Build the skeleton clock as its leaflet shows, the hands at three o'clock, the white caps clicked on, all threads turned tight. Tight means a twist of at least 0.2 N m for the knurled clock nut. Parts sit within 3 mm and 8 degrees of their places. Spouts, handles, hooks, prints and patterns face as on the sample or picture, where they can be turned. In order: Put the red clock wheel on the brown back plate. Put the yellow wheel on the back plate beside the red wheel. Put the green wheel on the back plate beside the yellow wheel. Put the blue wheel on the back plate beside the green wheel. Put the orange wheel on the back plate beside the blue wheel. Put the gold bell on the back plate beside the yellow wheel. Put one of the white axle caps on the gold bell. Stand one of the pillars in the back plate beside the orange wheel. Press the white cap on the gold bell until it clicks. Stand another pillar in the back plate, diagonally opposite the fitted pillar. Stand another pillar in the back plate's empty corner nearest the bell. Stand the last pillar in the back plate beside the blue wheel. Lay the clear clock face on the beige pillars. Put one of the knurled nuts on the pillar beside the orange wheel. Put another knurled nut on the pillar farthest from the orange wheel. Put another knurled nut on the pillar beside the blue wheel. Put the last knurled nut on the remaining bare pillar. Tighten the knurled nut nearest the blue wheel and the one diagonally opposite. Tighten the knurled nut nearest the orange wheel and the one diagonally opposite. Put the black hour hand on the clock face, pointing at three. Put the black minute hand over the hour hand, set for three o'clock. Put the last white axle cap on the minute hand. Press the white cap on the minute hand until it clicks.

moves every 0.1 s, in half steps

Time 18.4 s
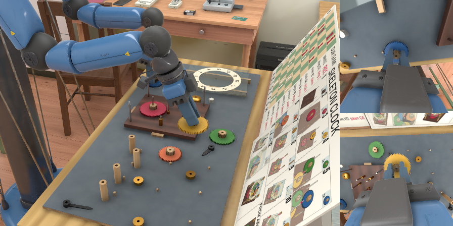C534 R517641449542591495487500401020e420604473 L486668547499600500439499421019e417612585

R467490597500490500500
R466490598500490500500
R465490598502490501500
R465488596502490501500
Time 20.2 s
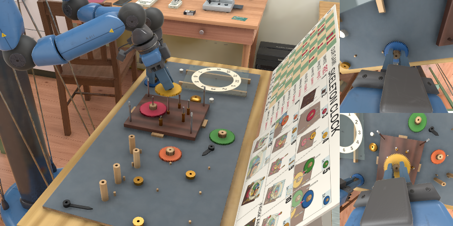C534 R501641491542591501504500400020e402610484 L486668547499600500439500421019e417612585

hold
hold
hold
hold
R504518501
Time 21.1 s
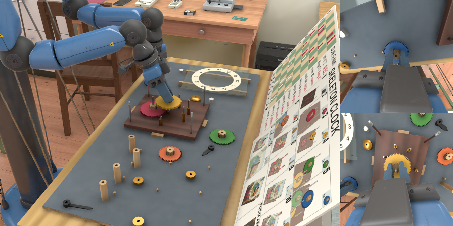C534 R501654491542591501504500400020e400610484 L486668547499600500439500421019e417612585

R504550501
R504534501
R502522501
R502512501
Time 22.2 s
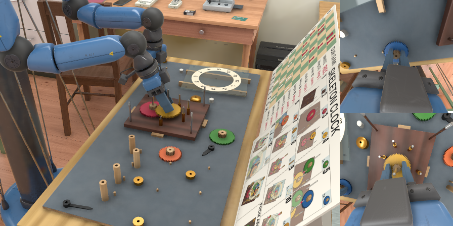C534 R501660491543590502504500400031e399611484 L486668547499600500439500421019e417612585

hold
hold
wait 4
R501502503
hold
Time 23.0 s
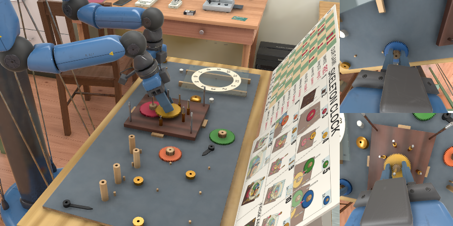C534 R501660491543590502504500400031e399611484 L486668547499600500439500421019e417612585

hold
hold
R504486501499500502506
R504462501
R504436501501504503500
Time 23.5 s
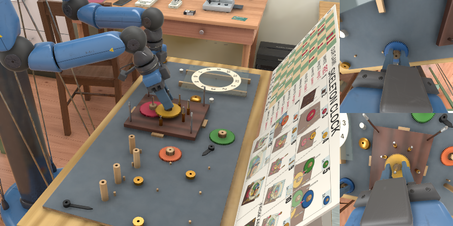C534 R501655491542591501504500400034e399611484 L486668547499600500439500421019e417612585

R507420498501506503500
R528426487501506504500
R553444472501506504500
R572480460501506504500
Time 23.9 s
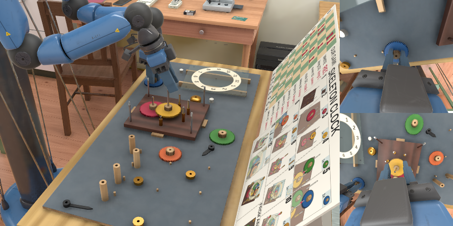C534 R506639487540591500499501400037e409608484 L486668547499600500439499421019e417612585

R583516453499506504500
R588538451499506504500
R585544452499506502500
R583548453499506502500
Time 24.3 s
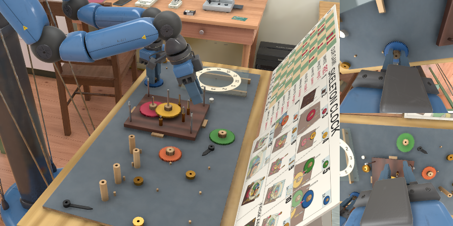C534 R524645476538593499495501400037e425602481 L486668547499600500439500421019e417612585

R580550455499506502500
R573556458499506502500
R559560466499506502500
R539552480499506502500
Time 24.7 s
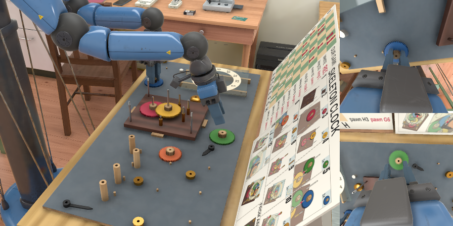C534 R539656467535593497490500400037e442591477 L486668547499600500439500421019e417612585

R520538492499506502500
R509526499499504502500
R504518501
hold
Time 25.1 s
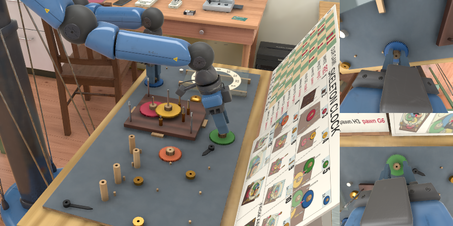C534 R541661466534594496487500401037e446587477 L486668547499600500439500421019e417612585

R506508502
hold
hold
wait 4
R506508500
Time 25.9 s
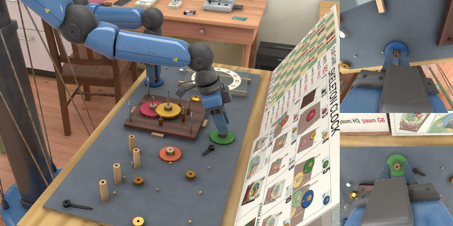C534 R541662466534594496487500401037e446587477 L486668547499600500439500421019e417612585

hold
hold
R506504502
R506512502
R504524501500502500500
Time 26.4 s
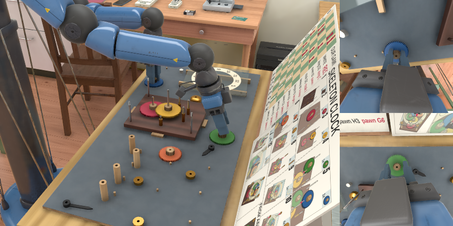C534 R541662466534594496487500401037e447587477 L486668547499600500439500421019e417612585

R506528502
R506528502
R508520501
R508512501
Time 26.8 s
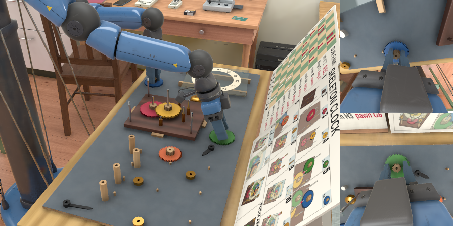C534 R541667466534594495487500401037e448585477 L486668547499600500439500421019e417612585

hold
hold
hold
R506506500500500500463
hold
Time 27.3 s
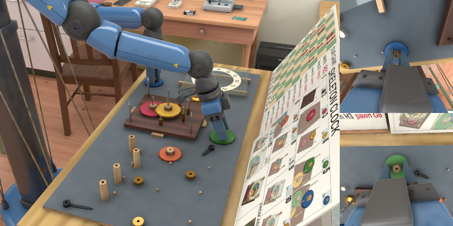C534 R541667466535594496487500401037e448585477 L486668547499600500439500421019e417612585

hold
hold
hold
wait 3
R503488503499492502500
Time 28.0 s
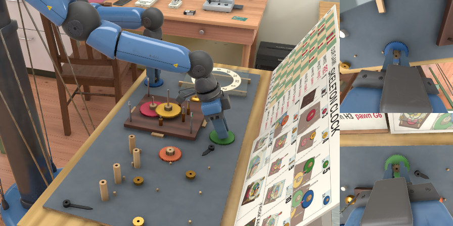C534 R541667466535594496487500401020e448585477 L486668547499600500439500421019e417612585

R500468506499486502500
R491450518499482502500
R476440532501480503500
R461442548501480503500
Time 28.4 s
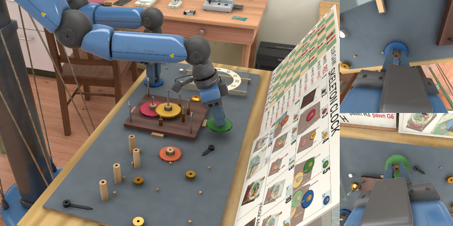C534 R538656470534594500500500400020e441592478 L486668547499600500439500421019e417612585

R449452558499480502500
R442464566500478500500
R438474571500478500500
R437478573500480500500
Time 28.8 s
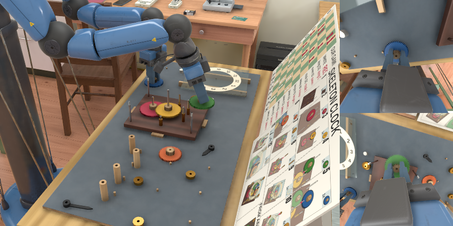C534 R524646483534594505516500401020e428601482 L486668547499600500439500421019e417612585

R438482571502480501500
R445498565502478501500
R455514554500478500500
R474526535500482500500
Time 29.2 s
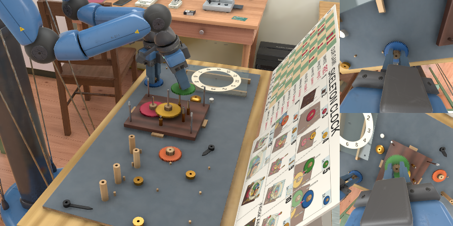C534 R511644497533594511532500405020e417606485 L486668547499600500439499421019e417612585

R492528516500486500500
R502524505
R504516501
R504510501
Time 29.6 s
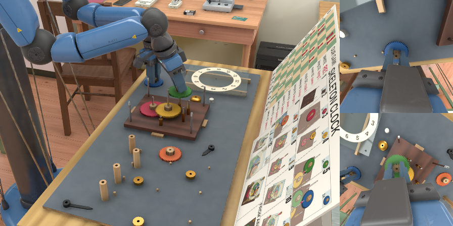C534 R510648499532594513538500407020e415606486 L486668547499600500439500421019e417612585

hold
hold
hold
R504512501
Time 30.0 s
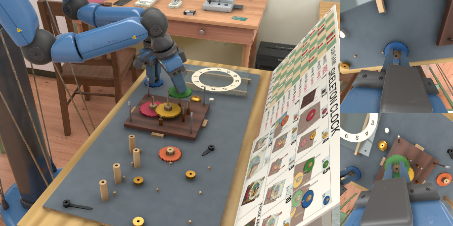C534 R510649499532594513537500407020e415606486 L486668547499600500439500421019e417612585

R504520501
R502516501
hold
hold
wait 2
